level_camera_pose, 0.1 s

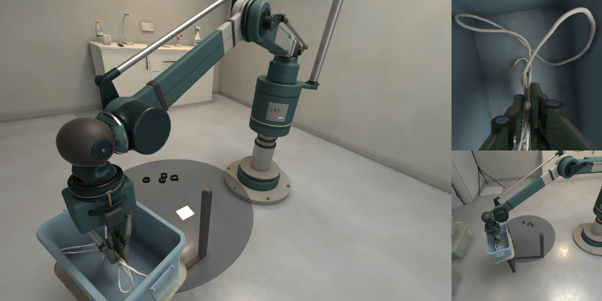R -218 493 305, -1 100 -1, 67 1 74, 8. Camera 582, 5 51 86, 99 -10 0
R445623326499600499567501574008

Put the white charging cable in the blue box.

R442629331500600500559500581005
